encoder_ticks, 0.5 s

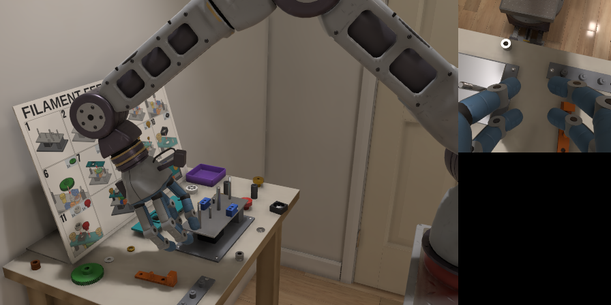R joints -21 43 85 4 82 -85, 764 201 73, -49 -13 -86, -25 97 0, 26, tips 18 -21 147, 18 21 147, -18 21 147, -18 -21 147. Torso joints 383. Base. Camera 396 762 495, 41 -83 -37, -90 -44 -1
1805,2541,3019,2089,2976,1084,26,18,-21,147,18,21,147,-18,21,147,-18,-21,147,383,0,0,2048

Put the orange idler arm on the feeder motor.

1748,2465,3134,2129,2817,1191,30,18,-23,147,18,23,147,-18,23,147,-18,-23,147,383,0,0,2048
